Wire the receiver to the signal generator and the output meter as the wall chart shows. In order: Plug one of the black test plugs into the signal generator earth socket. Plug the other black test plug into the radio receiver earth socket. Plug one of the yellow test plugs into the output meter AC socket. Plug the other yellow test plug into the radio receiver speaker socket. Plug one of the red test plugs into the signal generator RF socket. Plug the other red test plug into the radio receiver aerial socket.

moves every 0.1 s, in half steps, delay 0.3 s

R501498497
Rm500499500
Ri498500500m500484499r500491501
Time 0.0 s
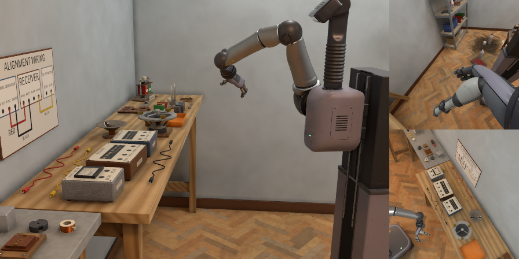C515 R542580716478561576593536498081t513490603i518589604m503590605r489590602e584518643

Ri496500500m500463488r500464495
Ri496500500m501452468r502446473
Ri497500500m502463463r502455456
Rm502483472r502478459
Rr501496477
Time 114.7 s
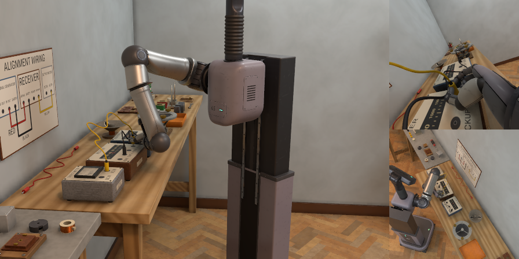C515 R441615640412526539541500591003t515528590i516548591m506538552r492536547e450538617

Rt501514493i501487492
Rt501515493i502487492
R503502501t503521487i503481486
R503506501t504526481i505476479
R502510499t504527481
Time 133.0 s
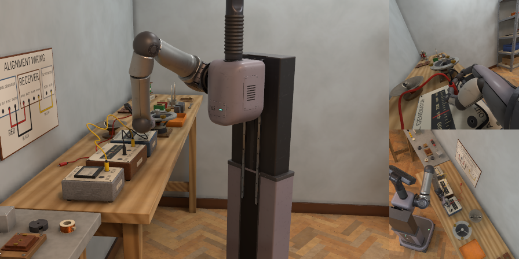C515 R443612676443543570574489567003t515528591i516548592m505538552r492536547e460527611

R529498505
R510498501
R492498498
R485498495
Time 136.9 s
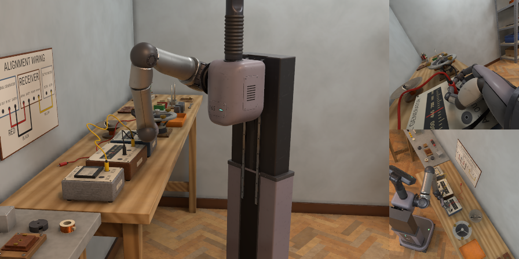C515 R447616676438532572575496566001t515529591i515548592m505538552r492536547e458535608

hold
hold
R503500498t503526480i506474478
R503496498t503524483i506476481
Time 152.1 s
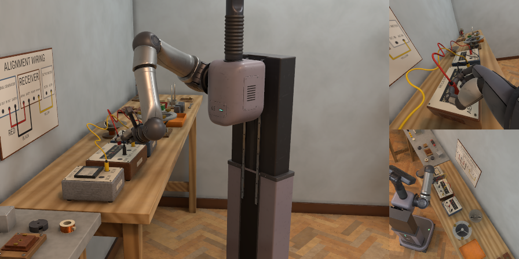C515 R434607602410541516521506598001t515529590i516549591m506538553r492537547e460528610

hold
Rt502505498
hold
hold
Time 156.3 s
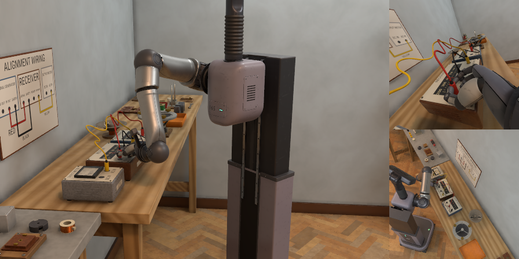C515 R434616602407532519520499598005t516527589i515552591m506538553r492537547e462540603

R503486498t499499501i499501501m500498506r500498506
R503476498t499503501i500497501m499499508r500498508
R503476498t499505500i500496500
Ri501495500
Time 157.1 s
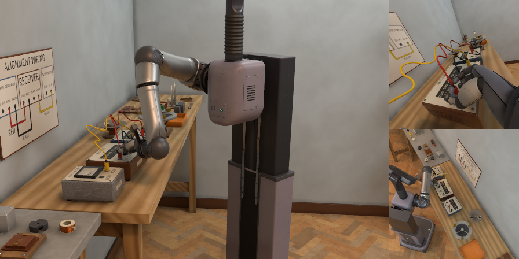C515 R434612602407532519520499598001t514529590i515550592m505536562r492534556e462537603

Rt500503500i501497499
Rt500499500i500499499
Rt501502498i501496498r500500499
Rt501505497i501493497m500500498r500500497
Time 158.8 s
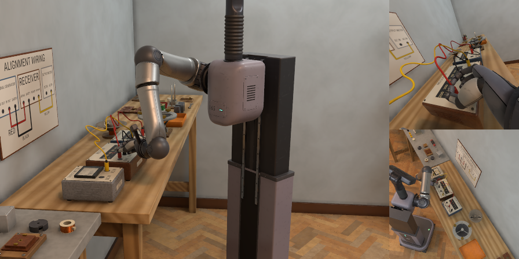C515 R434613602407532519520499598000t515531591i517544592m505537554r492534548e462537603

R500522500t499505498r500501499
R500522500t499506497i501494496m500500499
R501526497t499507497i501493496
R501522497i502492496r500501499
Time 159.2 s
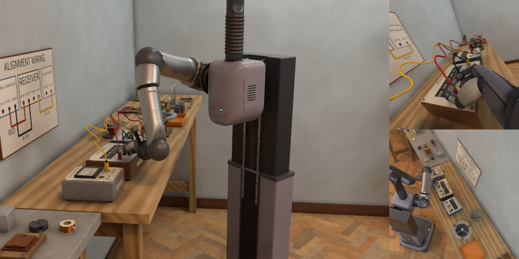C515 R434614602407532519520499598000t516531590i516545592m505537554r492535549e462538603

Rm500501499
Rt499507497
Ri497493496
hold
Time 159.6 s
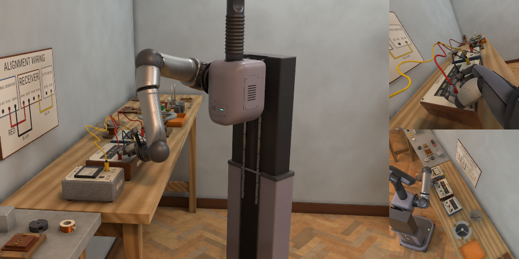C515 R435616602407532519520499598000t519531590i520544592m505537553r492536547e462540602

hold
hold
hold
R502506496
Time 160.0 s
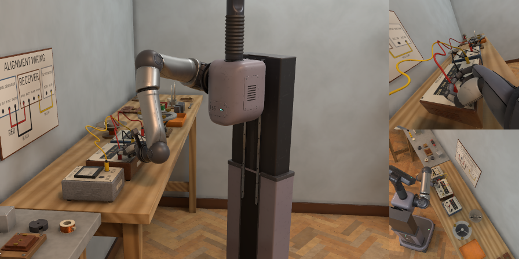C515 R434616602407531519520499598000t518532589i516547593m505538553r492537547e462540602

R502500496
R502498496t497503499i501494496m500499502r500499501
Rt497497501i499502498m500498506r500498505
Rt498492501i499508498m500499506r500499506
Rt498491502i499508498m500499507r500499505
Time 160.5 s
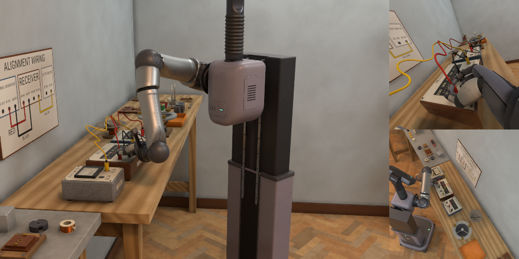C515 R434615602407532519520499598000t517532589i516547593m505538553r492537547e462539603

Rt498492501i499507499m500500502r500499504
Rt499497500i500503500m500500503r500499503
hold
R506496501t500499500i500501500
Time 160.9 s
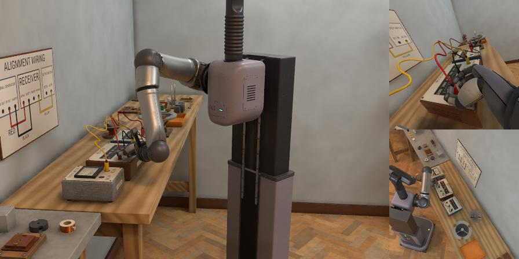C515 R434615602407533519520499598008t515525591i515554591m505536560r492535553e462539603

R519486497
R536466493499500496500
R544432490497500481500
R543400493494500466500t499496500i499504500e505394554
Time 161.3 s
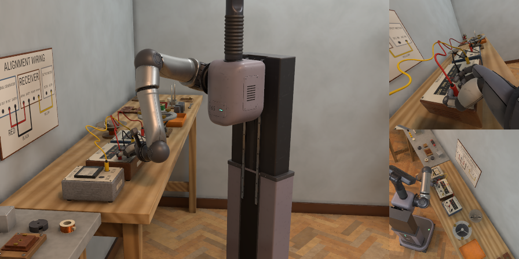C515 R435615602407532519520499598012t514522590i515556591m505536562r492534556e463539602

R537378495489500450500t498488500i498513500e511366579
R538370496487500441500t498483506i498517507e516364597
R552376495486500435500t499484507i499514507e510384609
R568386494486500432500i500509506
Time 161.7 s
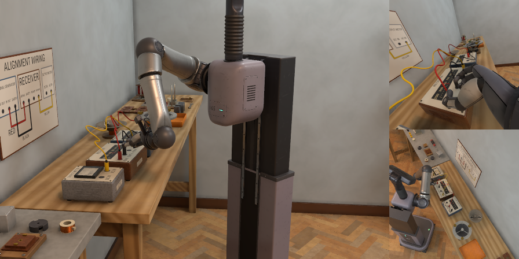C515 R442602600413547518519499598018t514518591i514561591m505536562r492534556e464525609

R581398492486500432500t500495503
R587410490487500437500
R583426491490500449500
R569444493492500462500
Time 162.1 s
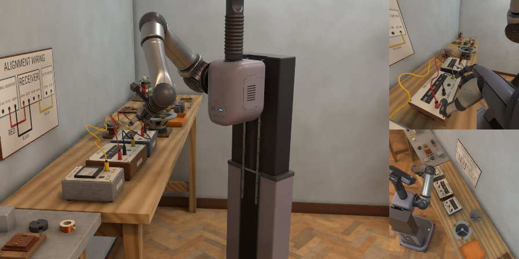C515 R452584599437576513519499598041t513503598i513576599m505536562r492534556e464508626

R547464495
R527482497498500489500
hold
hold
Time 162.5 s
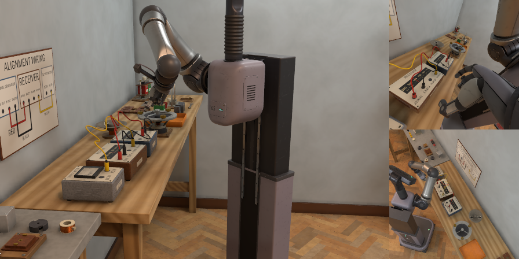C515 R464574598457590508518500598042t513502598i513576599m505536562r492534556e464505634

hold
hold
hold
hold
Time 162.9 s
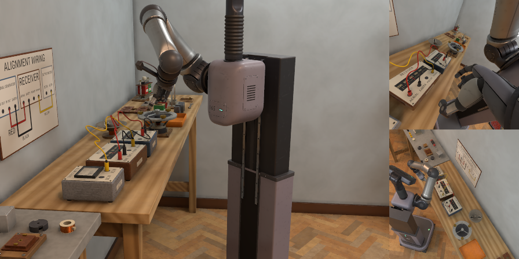C515 R466574598459591508518500598042t513502598i513576599m505536562r492534556e464505634

R500500500
hold
hold
hold
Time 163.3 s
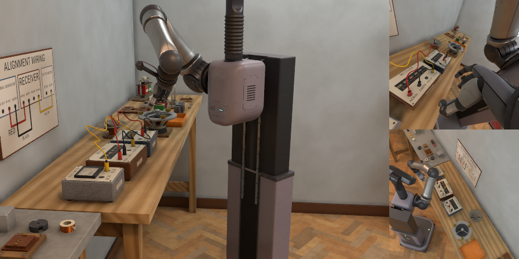C515 R466574598459591508518500598042t513502598i513576599m505536562r492534556e464505634

hold
hold
hold
hold
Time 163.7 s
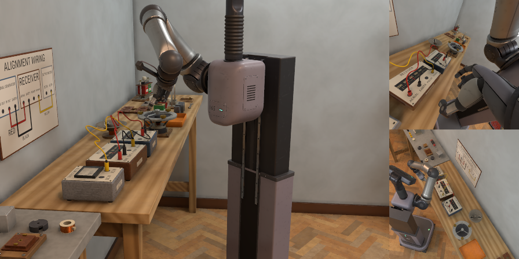C515 R465574598459591508518500598042t513502598i513576599m505536562r492534556e464505634

done
